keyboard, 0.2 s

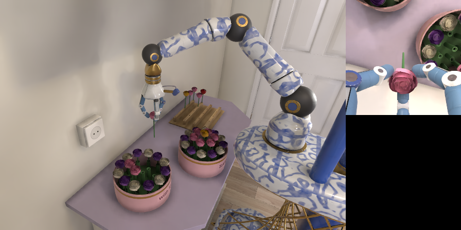R -65 468 771, 1 100 -1, -64 0 -77, 30, tips 0 -24 146, 20 11 146, -20 11 146. Base. Camera 725, 2 52 86, 100 -3 0

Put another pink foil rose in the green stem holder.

> a22 f1 s43 x15
